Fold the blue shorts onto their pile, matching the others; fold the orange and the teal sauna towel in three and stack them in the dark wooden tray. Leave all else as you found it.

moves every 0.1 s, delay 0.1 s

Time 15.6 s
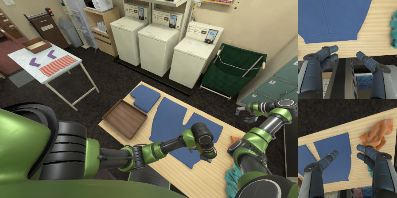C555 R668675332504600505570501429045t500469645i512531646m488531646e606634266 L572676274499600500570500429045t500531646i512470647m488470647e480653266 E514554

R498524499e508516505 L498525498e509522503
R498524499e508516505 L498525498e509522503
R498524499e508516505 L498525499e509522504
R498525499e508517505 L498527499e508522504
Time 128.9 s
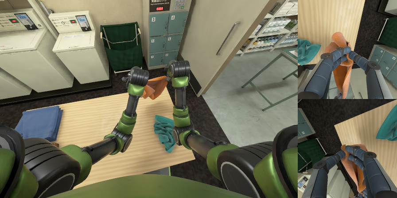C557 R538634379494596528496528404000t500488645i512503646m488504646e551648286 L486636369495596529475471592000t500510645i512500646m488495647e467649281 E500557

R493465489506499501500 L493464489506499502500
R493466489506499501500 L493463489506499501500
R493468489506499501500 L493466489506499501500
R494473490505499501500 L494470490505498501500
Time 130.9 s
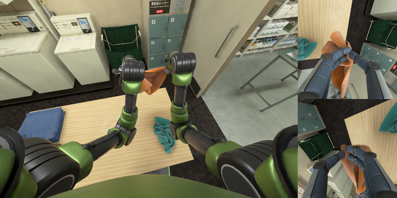C557 R533611373492591541497541409000t500488645i512503646m488504646e547643293 L480611363491591541474458587000t500510645i512500646m488495647e472644289 E500557

R502475498e500473501 L501474499e497475501
R502474498e500473501 L501474498e497475501
R502474498e500473501 L501474498e497474501
R502473499e499472502 L501473498e497474502
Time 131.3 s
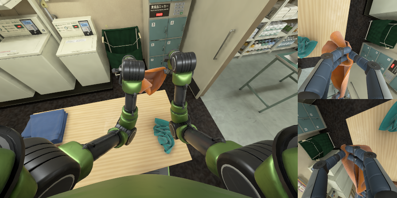C557 R532611373492591541497541409000t500488645i512503646m488504646e547643293 L480611363491591541474458587000t500510645i512500646m488495647e472644289 E500557

R502474499e499473502 L501473499e497474501
R502474499e499473502 L501473499e497474502
R502475498e500474501 L501474499e497475501
R502474498e499473502 L501474498e497475501
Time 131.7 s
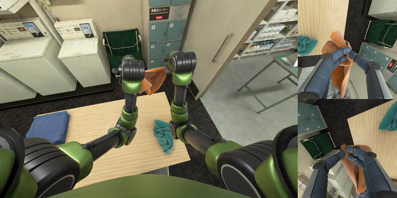C557 R533611373492591541497541409000t500488645i512503646m488504646e547643293 L480611363491591541474458587000t500510645i512500646m488495647e472644289 E500557

R501475498e499474501 L501475498e497475501
R501478499e500475499 L501478498e496477498
R502484499e501480496 L501484498e495481496
R502491498 L501491498
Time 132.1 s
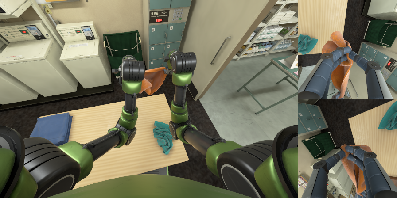C557 R532611373492591541497541409000t500488645i512503646m488504646e547643292 L480611363491591541474458587000t500510645i512500646m488495647e472644288 E500557

hold
hold
hold
hold
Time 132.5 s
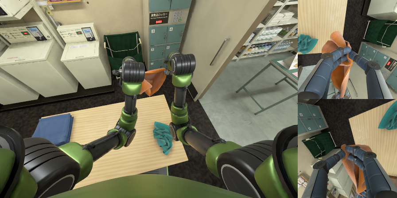C557 R533613373492591541497541409000t500488645i512503646m488504646e547644291 L480613363491591541474458587000t500510645i512500646m488495647e471645287 E500557

hold
hold
hold
hold
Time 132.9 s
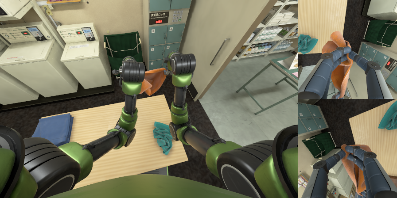C557 R533613373492591541497541409000t500488645i512503646m488504646e547644291 L480613363491591541474458587000t500510645i512500646m488495647e471645287 E500557

hold
hold
hold
hold
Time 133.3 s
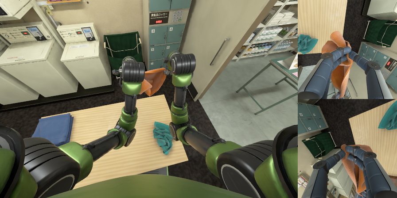C557 R533613373492591541497541409000t500488645i512503646m488504646e547644291 L480613363491591541474458587000t500510645i512500646m488495647e471645287 E500557

B496504503
B489513508
B480523515
B473532520
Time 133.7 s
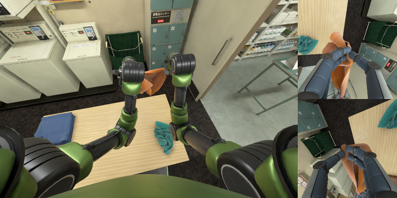C558 R532613372491591541497541409000t500488645i512503646m488504646e546644290 L479613362491591541474458587000t500510645i512500646m488495647e470645286 E500557

B467539525
L497498493 B462544528
B459546530
B459546531
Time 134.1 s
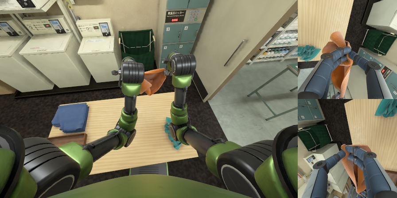C558 R533612371492591541497541409000t500488645i512503646m488504646e553644290 L481613360492591541473458587000t500510645i512500646m488495647e477645286 E500557

B460543530
B463539528
B469535524
R496499497 B476529519
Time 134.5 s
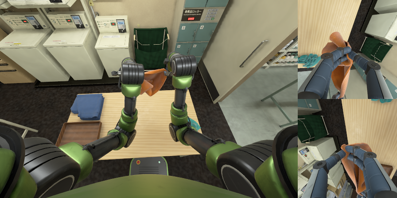C558 R531613369491591541497541409000t500488645i512503646m488504646e547645288 L479612359491591541474458587000t500510645i512500646m488495647e472646284 E500557

B484520513
B493510506
L509501503
hold
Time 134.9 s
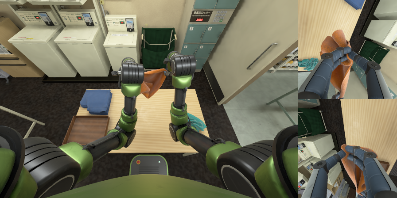C558 R533612370492591542497541409000t500488645i512503646m488504646e548645288 L480613360492591541474458587000t500510645i512500646m488495647e473646284 E500557

hold
hold
hold
hold
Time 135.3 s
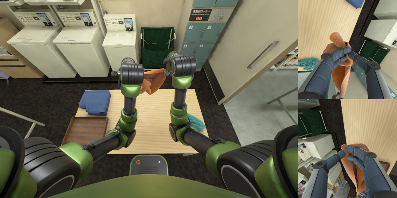C558 R531613369491591541497541409000t500488645i512503646m488504646e545645286 L479613359491591541474458587000t500510645i512500646m488495647e469645282 E500557

hold
hold
hold
hold
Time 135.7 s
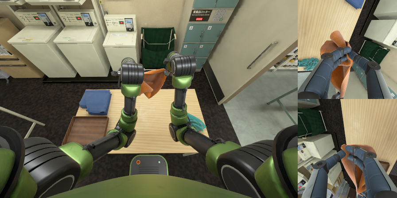C558 R532613369491591541497541409000t500488645i512503646m488504646e545645287 L479613359491591541474458587000t500510645i512500646m488495647e470646282 E500557

hold
hold
L499500497
hold
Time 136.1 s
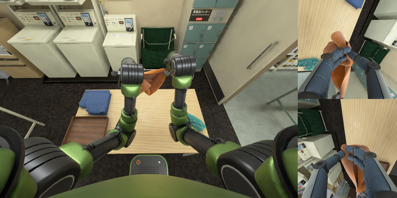C558 R532612369491591541497541409000t500488645i512503646m488504646e546645287 L479612359491591541474458587000t500510645i512500646m488495647e470646282 E500557

hold
hold
L499503500500500498500
L499506500499501495500
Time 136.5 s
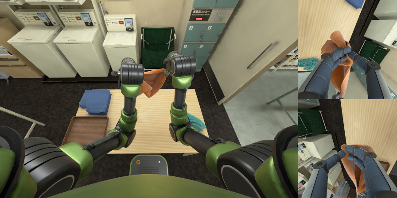C558 R532613369491591541497541409000t500488645i512503646m488504646e545645286 L479613359491591541474458587000t500510645i512500646m488495647e470646282 E500557

L499511502499502492500
L499515504499502489500
L498520506498503486500
L498523507498504484500
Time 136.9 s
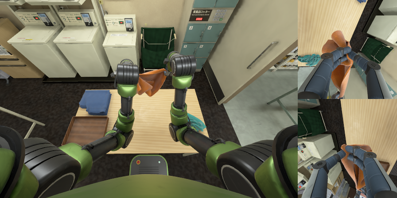C558 R532612369491591541497541409000t500488645i512503646m488504646e545645287 L479617361501592540472462588000t500510645i512500646m488495647e467647281 E500557

L498526507498504483500
L499527506498504482500
L500528506497504482500
L501529506497504482500
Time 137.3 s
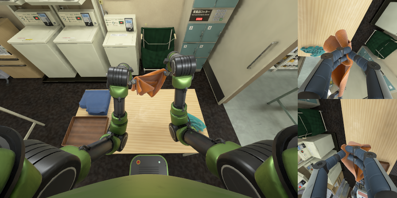C558 R532613369491591541497541409000t500488645i512503646m488504646e546645287 L480625364522591536470471591000t500510645i512500646m488495647e459650277 E500557

L503530506498503481500
L506531505498503481500
R501500498 L510532505498503481500
L514532505498503482500
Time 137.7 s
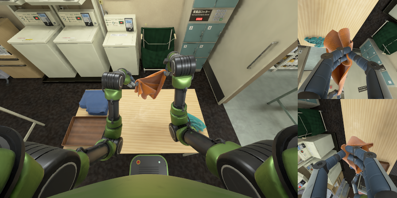C558 R532613369491591541497541409000t500488645i512503646m488504646e546645286 L482635366543585531469481593000t500510645i512500646m488495647e453653271 E500557

L516532505498503482500
L518531504498503481500
L518530504498503481500
L519529504499504482500
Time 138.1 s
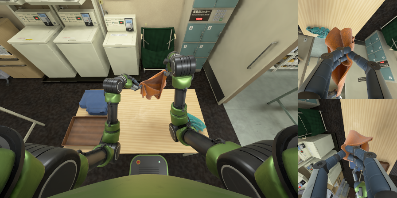C558 R532613369491591541497541409000t500488645i512503646m488504646e546645286 L488646368562574527470491595000t500510645i512500646m488495647e450655264 E500557

L520529503499504482500
L520528503499504482500
L521526502499503481500
L523524501499503481500
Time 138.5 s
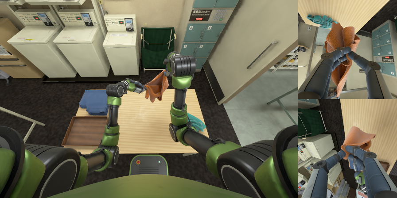C558 R532613369492591541497541409000t500488645i512503646m488504647e546645286 L496654370578559522474499596000t500510645i512500646m488494647e449656259 E500557

L524523500499503482500
L525522499500504482500
L526521498500504482500
L526520498500504482500
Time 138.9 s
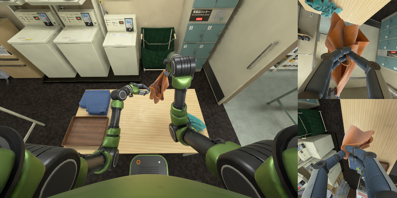C558 R532613369492591541497541409000t500488645i512503646m488505647e546645286 L505661370590541517479505598000t500509645i512500646m488494647e449657256 E500557

L525517498500503484500
L523515499500502486500
L518512498500502489500
L513509498500501492500
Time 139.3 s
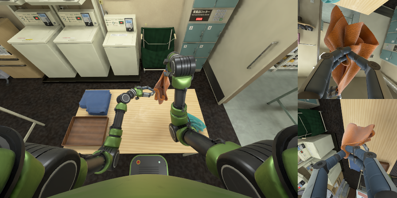C558 R532613369492591541497541409000t500489645i512503646m488505647e546645286 L514665370596523514484509598000t500509645i512500646m488494648e449657256 E500557

L508507498500501495500
L504505498
hold
hold
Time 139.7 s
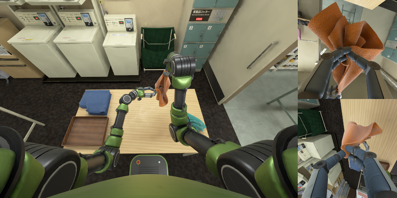C558 R532613369492591541497541409000t500489645i512503646m488505647e546645286 L517666370598516513486509599000t500509645i512500646m488493648e450657257 E500557

hold
hold
hold
hold
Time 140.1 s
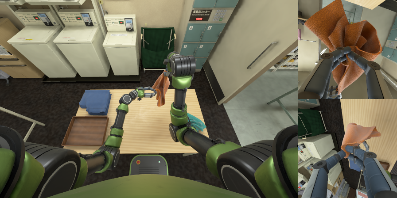C558 R532613369492591541497541409000t500489645i512503646m488505647e546645286 L517666370598516513486509599000t500509645i512500646m488493648e450657257 E500557

hold
hold
hold
hold
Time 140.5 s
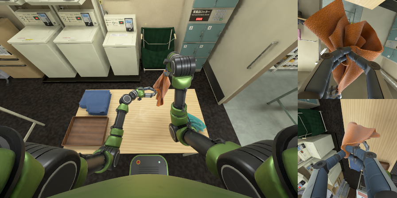C558 R532613369492591541497541409000t500489645i512503646m488505647e546645286 L517666370598516513486509599000t500509644i512500646m488493648e450657257 E500557

hold
hold
hold
hold
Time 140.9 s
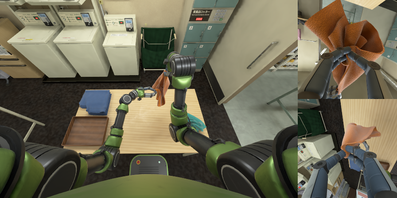C558 R532613369492591541497541409000t500489645i512503646m488505647e546645286 L517666370598516513486509599000t500509644i512500646m488493648e450657257 E500557

hold
hold
hold
hold
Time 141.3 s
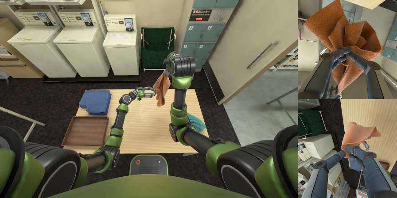C558 R532613369492591541497541409000t500489645i512503646m488505647e546645286 L517666370598516513486509599000t500509644i512500646m488493648e450657257 E500557

hold
hold
hold
hold
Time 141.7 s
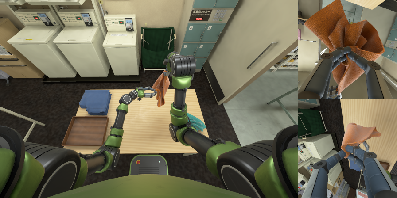C558 R532613369492591541497541409000t500489645i512503646m488505647e546645286 L517666370598516513486509599000t500509644i512500646m488493648e450657257 E500557

hold
hold
hold
hold
hold
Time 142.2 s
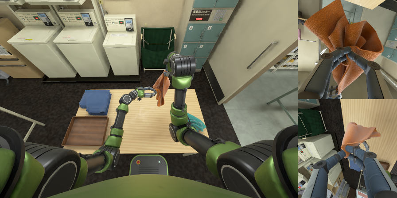C558 R532613369492591541497541409000t500489645i512503646m488505647e546645286 L517666370598516513486509599000t500509644i512500646m488493648e450657257 E500557

hold
hold
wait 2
L502500497t500481490i500515492m500518491
L504497497t500491495i500503496m500507495
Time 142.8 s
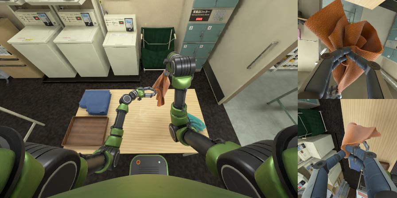C558 R532613369492591541497541409000t500489645i512503646m488505647e546645286 L517666370598516513486509599000t500509644i512500646m488493648e450657257 E500557

Lt500506500i500485501m500492498
Lt500514502i500478502m500485499
L501500498t500517502i500480501m500484500
Lt500511501i500487500m500486500
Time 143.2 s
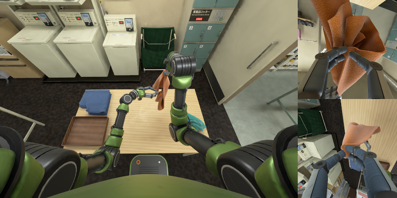C558 R532612369492591542497541409000t500489645i512503646m488505647e546645287 L517665370598517513486510599013t500516645i512487647m488485646e450657257 E500557

Lm500491500
Lm500499500
Lm500502500
Lt500498500i500502500m500502500
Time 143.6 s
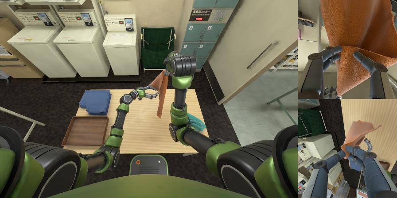C558 R532613369491591541497541409000t500489645i512503646m488505647e546645287 L518665370598517513486510598030t500524645i512478646m488475646e450657257 E500557

Lt500494498i500505499m500503499
Lt500499500i500501500m500501500
Lt500501500i500498500
hold
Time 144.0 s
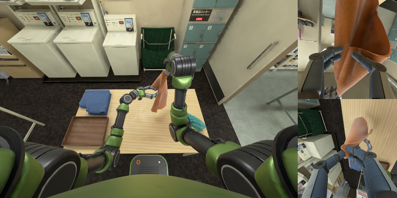C558 R532613369491591541497541409000t500489645i512503646m488505647e546645286 L518665370598517513486510598024t500520644i512481646m488478646e450657257 E500557

Lt500502501
hold
hold
hold
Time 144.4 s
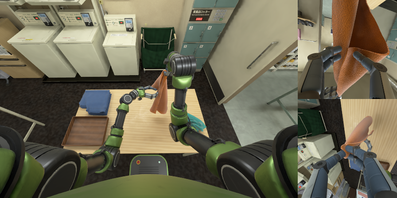C558 R532613369491591541497541409000t500489645i512503646m488505647e546645286 L518665370598517513486510598028t500523646i512478646m488478646e450657257 E500557

hold
hold
hold
L500501498
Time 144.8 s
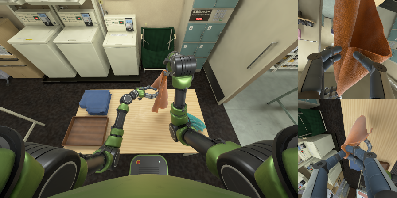C558 R532613369491591541497541409000t500489645i512503646m488505647e546645286 L518665370598517513486510598028t500523646i512478646m488478646e450657257 E500557

hold
hold
L500500498
hold
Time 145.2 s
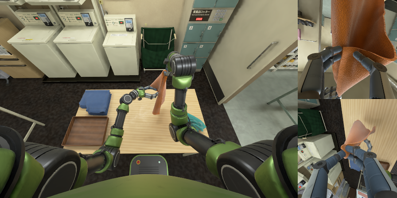C558 R532613369491591541497541409000t500489645i512503646m488505647e546645286 L518665370598517513486510598028t500523646i512478646m488478646e450657257 E500557

hold
hold
hold
hold
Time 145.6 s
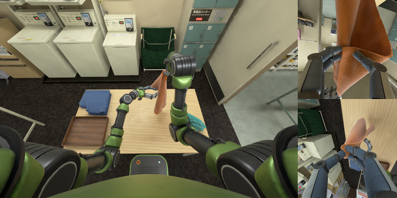C558 R532613369491591541497541409000t500489645i512503646m488505647e546645286 L517665370598517513486510598028t500523646i512478646m488478646e450657257 E500557

hold
hold
hold
hold
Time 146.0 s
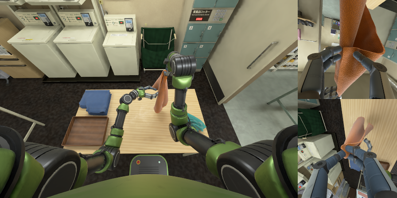C558 R532613369491591541497541409000t500489645i512503646m488505647e546645286 L517665370598517513486510598028t500523646i512478646m488478646e450657257 E500557

hold
hold
hold
hold
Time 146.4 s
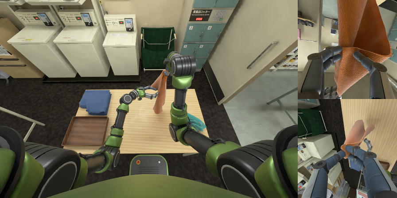C558 R532613369491591541497541409000t500489645i512503646m488505647e546645286 L517665370598517513486510598028t500523646i512478646m488478646e450657257 E500557

hold
hold
hold
hold
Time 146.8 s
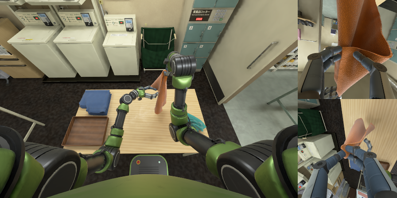C558 R532613369491591541497541409000t500489645i512503646m488505647e546645286 L517665370598517513486510598028t500523646i512478646m488478646e450657257 E500557

hold
hold
hold
hold
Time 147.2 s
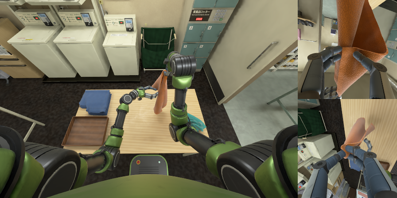C558 R532613369491591541497541409000t500489645i512503646m488505647e546645286 L517665370598517513486510598028t500523646i512478646m488478646e450657257 E500557

hold
hold
hold
hold
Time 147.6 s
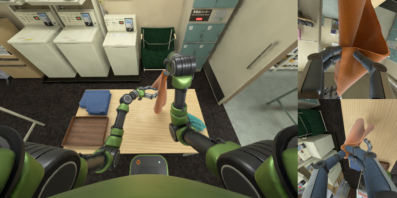C558 R532613369491591541497541409000t500489645i512503646m488505647e546645286 L517665370598517513486510598028t500523646i512478646m488478646e450657257 E500557

hold
hold
hold
hold
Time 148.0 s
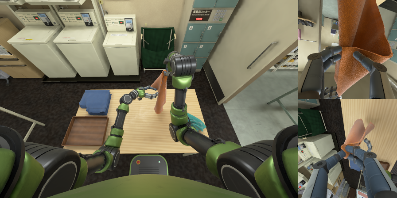C558 R532613369491591541497541409000t500489645i512503646m488505647e546645286 L517665370598517513486510598028t500523646i512478646m488478646e450657257 E500557

hold
hold
hold
hold
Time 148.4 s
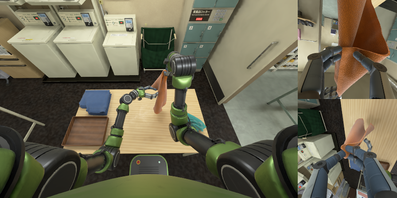C558 R532613369491591541497541409000t500489645i512503646m488505647e546645286 L517665370598517513486510598028t500523646i512478646m488478646e450657257 E500557

hold
hold
hold
hold
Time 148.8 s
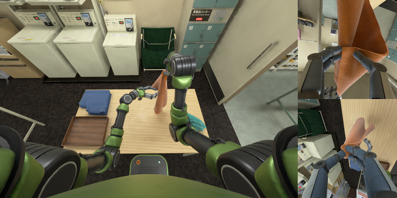C558 R532613369491591541497541409000t500489645i512503646m488505647e546645286 L517665370598517513486510598028t500523646i512478646m488478646e450657257 E500557

hold
hold
hold
hold
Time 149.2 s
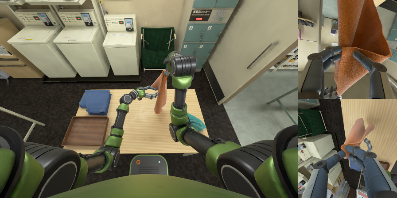C558 R532613369491591541497541409000t500489645i512503646m488505647e546645286 L517665370598517513486510598028t500523646i512478646m488478646e450657257 E500557

hold
hold
hold
hold
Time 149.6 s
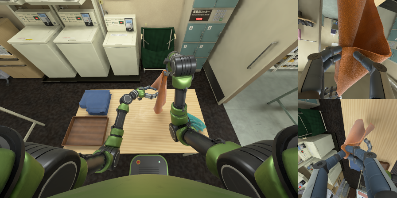C558 R532613369491591541497541409000t500489645i512503646m488505647e546645286 L517665370598517513486510598028t500523646i512478646m488478646e450657257 E500557

hold
hold
hold
hold
